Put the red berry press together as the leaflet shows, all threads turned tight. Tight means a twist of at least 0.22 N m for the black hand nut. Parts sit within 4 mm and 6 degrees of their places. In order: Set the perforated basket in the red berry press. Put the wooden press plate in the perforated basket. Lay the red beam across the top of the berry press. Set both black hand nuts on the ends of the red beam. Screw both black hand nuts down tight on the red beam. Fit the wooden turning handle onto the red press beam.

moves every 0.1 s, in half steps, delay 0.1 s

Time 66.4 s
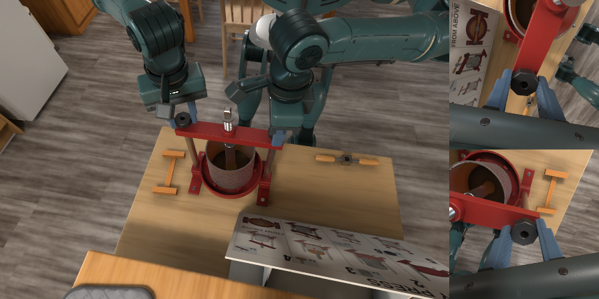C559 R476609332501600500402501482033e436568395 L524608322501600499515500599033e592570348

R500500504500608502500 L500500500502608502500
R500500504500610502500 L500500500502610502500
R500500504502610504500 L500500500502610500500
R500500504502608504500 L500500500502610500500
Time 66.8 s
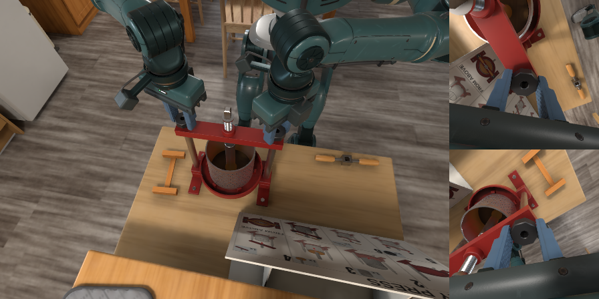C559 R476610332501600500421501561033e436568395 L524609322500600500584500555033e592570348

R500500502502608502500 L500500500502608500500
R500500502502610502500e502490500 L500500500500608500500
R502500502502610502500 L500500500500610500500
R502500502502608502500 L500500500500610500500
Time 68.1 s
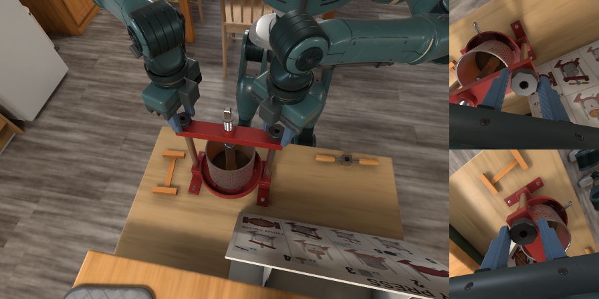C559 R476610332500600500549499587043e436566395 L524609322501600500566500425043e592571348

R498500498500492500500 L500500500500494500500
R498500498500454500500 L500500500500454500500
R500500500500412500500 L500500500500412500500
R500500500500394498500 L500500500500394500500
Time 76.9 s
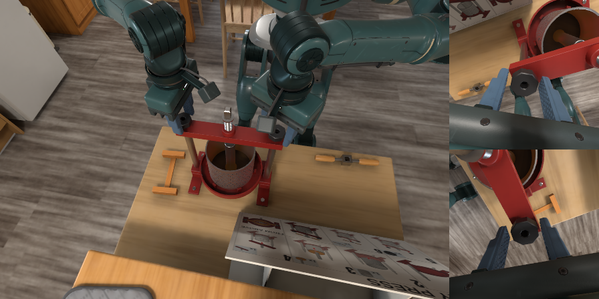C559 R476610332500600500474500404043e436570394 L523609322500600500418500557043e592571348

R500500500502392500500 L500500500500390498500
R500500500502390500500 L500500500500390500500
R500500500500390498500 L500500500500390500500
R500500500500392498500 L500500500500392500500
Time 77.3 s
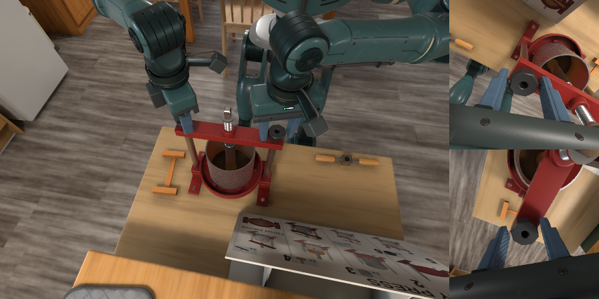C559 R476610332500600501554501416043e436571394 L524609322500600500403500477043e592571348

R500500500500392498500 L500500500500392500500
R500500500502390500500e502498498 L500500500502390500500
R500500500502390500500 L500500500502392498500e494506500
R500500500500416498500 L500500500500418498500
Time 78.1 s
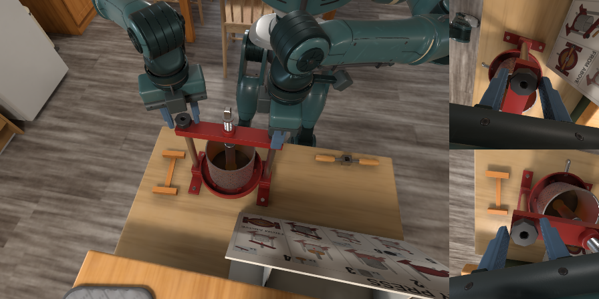C559 R476610332501600501597499523043e436572394 L524609322500600500489500401043e592571348

R500500500500502500460 L500500500500500500460
R500498500500500500462 L500500500500500500460
L500500500500500500465
hold
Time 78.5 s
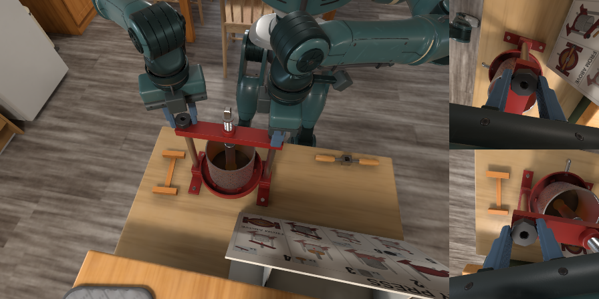C559 R476610332500600501598500522034e436572394 L524609322500600501489501401034e592572348

hold
R500500500500524500500 L500500500500526500500
R500500500500568500500 L500500500500568500500
R500500500500600502500 L500500500500596500500
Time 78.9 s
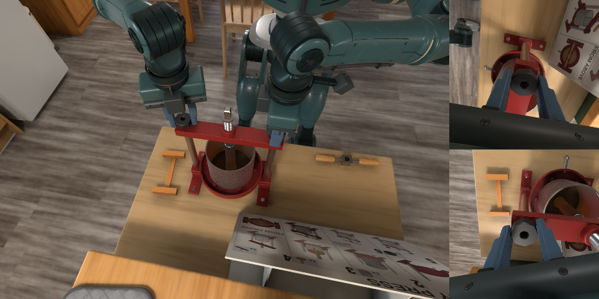C559 R476610332500600501600500508033e436572394 L524609322500600501474501404033e592572348

R500500500498608502500e500494500 L500500500500606502500
R500500500498608502500 L500500500500608502500
R500500500500608504500 L500500500500608502500
R498500500500608504500 L500500500500606502500
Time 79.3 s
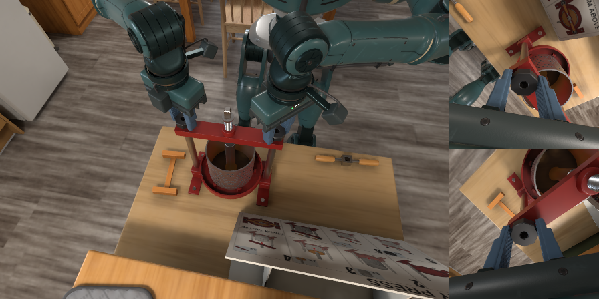C559 R476610332501600500574499432033e436571394 L524609322501600501412501452033e592571348

R498500500500608504500e500490502 L500500500500606502500
R498500500500608504500 L500500500500606502500
R498500502500610504500 L500500500500606504500
R498500502500610502500 L500500500502606504500
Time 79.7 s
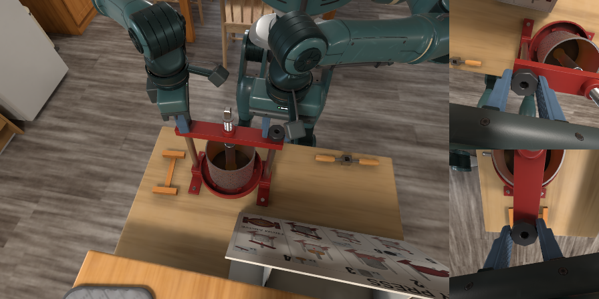C559 R476610332501600500500500400033e436570394 L524609322501600500405501531033e591571348

R498500502500608502500 L500500500502606502500
R498500502500608502500 L500500500502608502500
R498500502500608502500 L500500500502608502500
R498500502500608504500e500490502 L500500500502606502500
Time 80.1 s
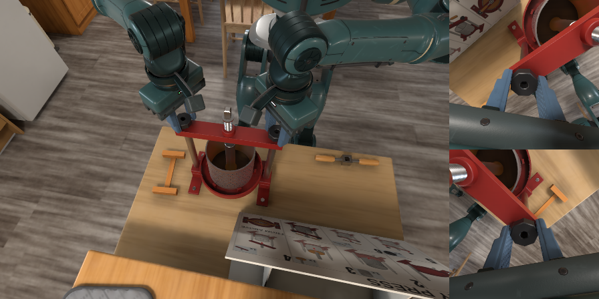C559 R476610332501600500426501433033e436570394 L524609322501600500458501591033e592571348

R498500504502610504500 L500500500502606502500
R498500504502610504500 L500500500502608502500
R500500504500608504500 L500500500502608502500
R500500504500606504500 L500500500502606502500
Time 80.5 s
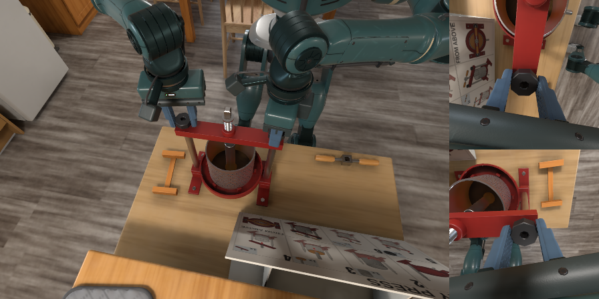C559 R476610332501600500401501510033e436569395 L524609322501600499538500593033e592571348

R500500504502608504500 L500500500502606500500
R500498504502608504500 L500500500502606500500
R500500504502608504500e504488498 L500500500502606500500
R502500504502608502500 L500500500502608500500
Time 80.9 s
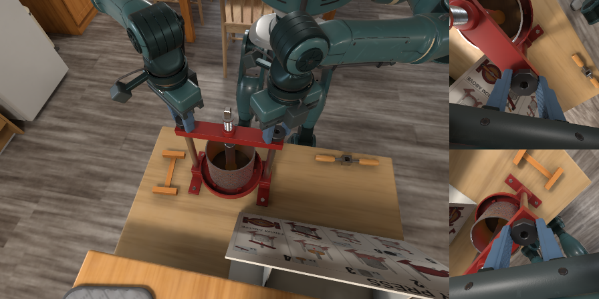C559 R475610332501600499440501580033e435568395 L524609322500600500593500536033e592571348

R502500504502608502500 L500500500502608500500
R502498502502608502500 L500500500500606500500
R502498502502608502500 L500500500500606502500
R502498502502584502500 L500500500500584502500
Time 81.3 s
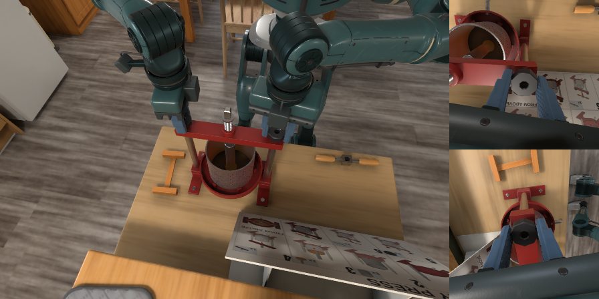C559 R475610332500600499518500598033e435567395 L524609322500600500590500457033e592571348

R502498502502540502500 L500500500500540500500
R502498502502512500500
hold
L500500500500504502500
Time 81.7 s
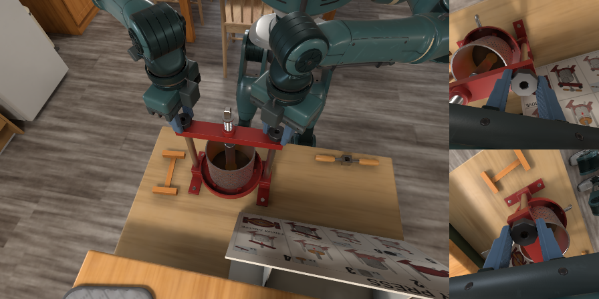C559 R475610332500600500544500590033e436567395 L524609322500600500576500435033e592571348

hold
hold
R502498500500502500517 L500500500500504500517
hold
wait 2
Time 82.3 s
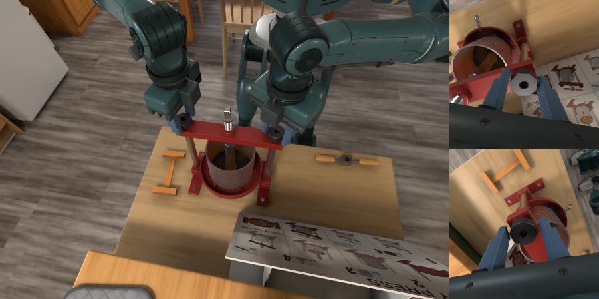C559 R476610332500600500545500589047e436566395 L524609322501600500575500434043e592571348

hold
hold
R500494500 L500494500
R500484500 L500482500
R498470502500496500500 L502470502502498500500
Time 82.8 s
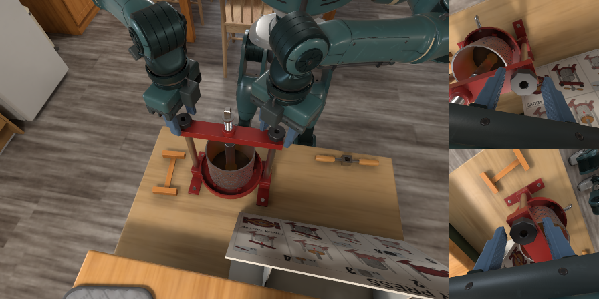C559 R476610332500600500545500589050e436566395 L524609322500600500575500433050e592571348

R492458503500492504500 L506464504502496500500e504472504
R482458503499486508500 L521468509504490502500e520474499
R470468504497476514500 L543478517508480503500e550478495
R462480507495470518500 L558490524512472505500e570486493
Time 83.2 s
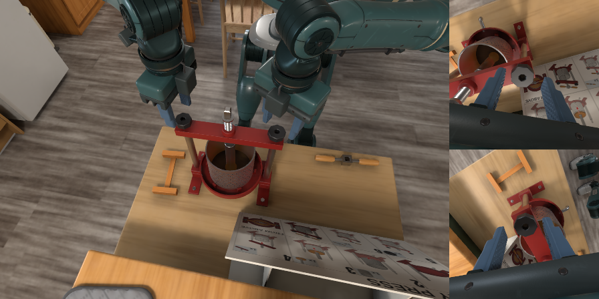C559 R474602333497600499539502592050e436563395 L526602323500600502577501437050e594566348

R460486507495468518500 L562498526514468505500e576500495
R460490507495470518503 L560504524514468505500
R462492505495470518500 L556510522516468505500
R464492504495468518500 L553514518516468505500
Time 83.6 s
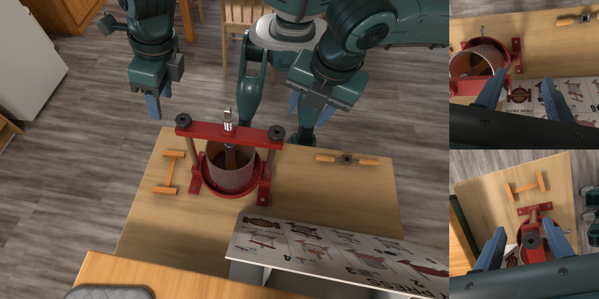C559 R465598334484598493516509598054e434561399 L539601329494599511589510456050e610565348

R466494504495468518500 L551514517516466505500
R466496504495470518500 L547518515516466505500
R466498504495470518500 L545524511514468505500
R468498504495470518500e482498531 L541526509514468503500
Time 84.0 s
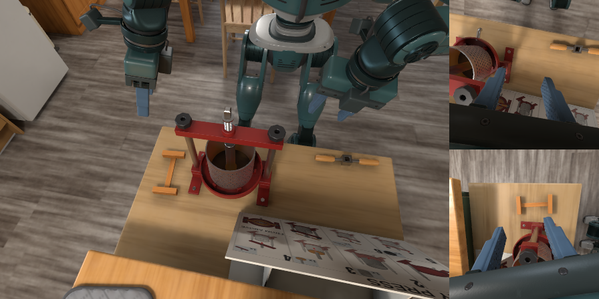C559 R457597335473595484490514599053e430561404 L550604332486597520597518482050e625570349

R468498504495470516500 L536526506516466505500
R468500504495470516503 L536530506516466505500
R470504504495468518500 L534532504514468505500
R470504506495468518500 L530532504514468505500
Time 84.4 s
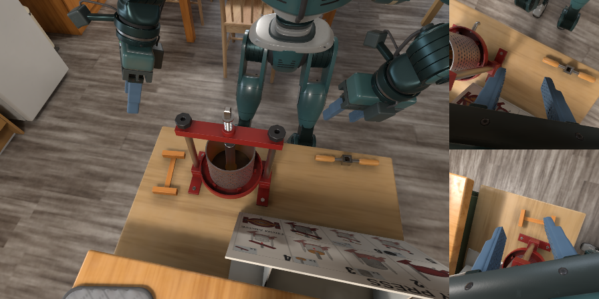C559 R450597336465590473465515593056e426561411 L559611334476594526597522510050e637576353

R468506506495470518500 L530532504514468505500
R468508504493470519500 L530534502514468505500
R470510504495470518500 L528536500514466505500e540514525
R470512504495468518500 L528536502516466505500
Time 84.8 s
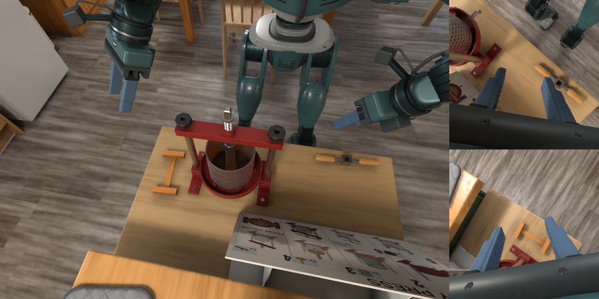C559 R443598337461583460442512581056e422565420 L565618335465589529590524536050e647582358

R468514506495468516500 L528536502516468505500
R466514506495470516500 L526536502514468505500
R462514507495470518500 L526538502514466505500
R464512508495474516500 L528538502514466505497
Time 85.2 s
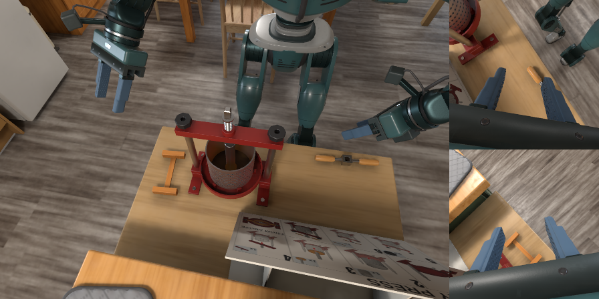C559 R436601338461576447423505564056e418569430 L571626335454584529577521560050e656585365

R470510508497484508500 L528538500514468505500
R480506505498494504500 L528540500514468505500
R490502501500498502500 L530542502514468505500
L530544502514466505500
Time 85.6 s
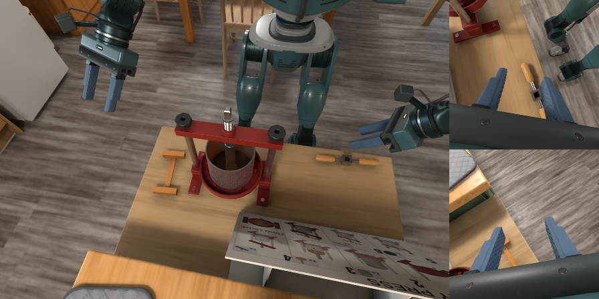C559 R430603340463571440415500553056e417573439 L578635335444579525558516580047e664589372

L530546502514466505500
L534548504514468505500
L536552504514468505500
L536556504514468503500
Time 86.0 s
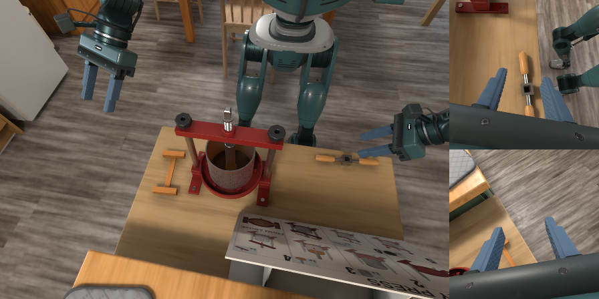C559 R430603340463571440415500553056e417573439 L585645336435574518535508593047e670591381

L536558506512470503500
L528552506508478503500
L514538505504490502500
L504522504
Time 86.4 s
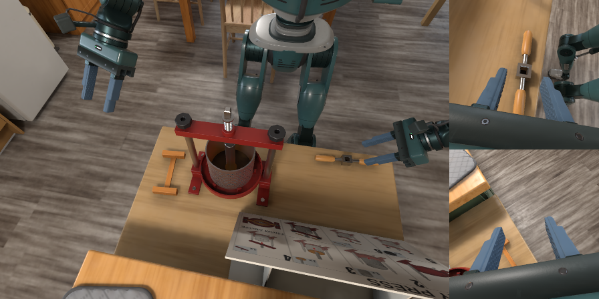C559 R430603340463571440415500553056e417573439 L592658337430571510514500599047e674592387

L500510502
L500502500
hold
hold
L494504500
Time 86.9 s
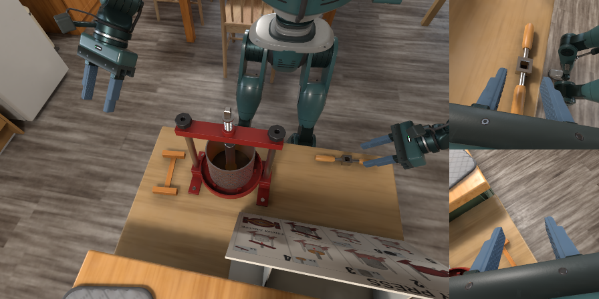C559 R430603340463571440415500553056e417573439 L593661337430571509513500599047e673593387

L484512503500498500500
L474522504
L470528504500496500500e489510485
L472528504e487512483
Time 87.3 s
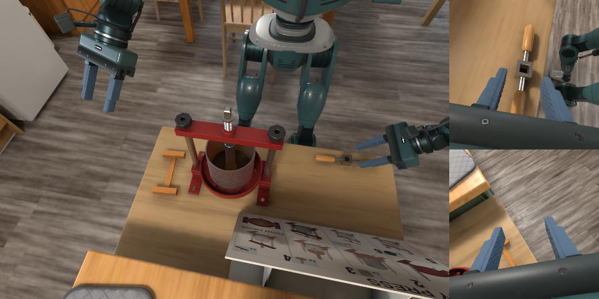C559 R430603340463571440415500553056e417573439 L590663337430571509512500599047e672595386

L476524504e489512487
L482518503
L486512501
L492508501
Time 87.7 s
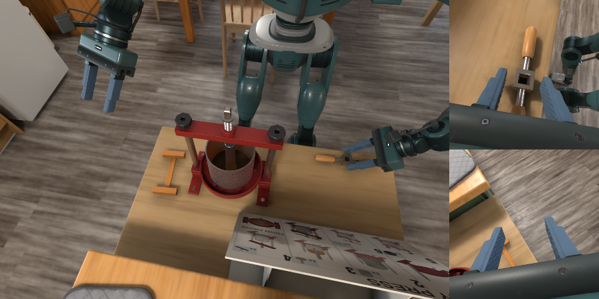C559 R430603340463571440415500553056e417573439 L584669338430571508511500599047e670597383

hold
hold
hold
L500500500500500500460
L500500500500500500460
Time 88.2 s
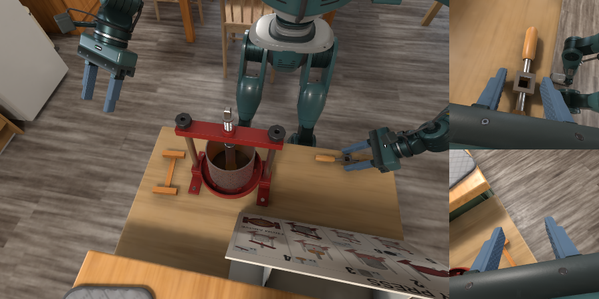C559 R430603340463571440415500553056e417573439 L583670338430571508511500599047e669598382

L500500500500500500460
L500500500500500500461
hold
hold
